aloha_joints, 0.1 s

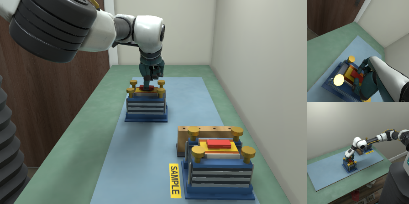R joints -15 58 105 61 -49 -11, 391 -436 105, -3 -1 -100, 94 35 -3, 6, tips 19 31 107, 19 60 109, 6 45 63, -10 42 56, -22 42 51. Torso joints 449. Base. Camera -299 -737 398, 84 34 -41, 37 -93 -1
[-0.256, 1.006, 1.826, 1.071, -0.847, -0.192, 0.06, 0.019, 0.031, 0.107, 0.019, 0.060, 0.109, 0.006, 0.045, 0.063, -0.010, 0.042, 0.056, -0.022, 0.042, 0.051, 0.449, 0.000, 0.000, 0.000]

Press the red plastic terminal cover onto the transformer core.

[-0.244, 0.979, 1.810, 1.061, -0.857, -0.213, 0.00, 0.020, 0.050, 0.096, 0.022, 0.041, 0.096, 0.006, 0.045, 0.063, -0.011, 0.042, 0.056, -0.022, 0.042, 0.051, 0.449, 0.000, 0.000, 0.000]
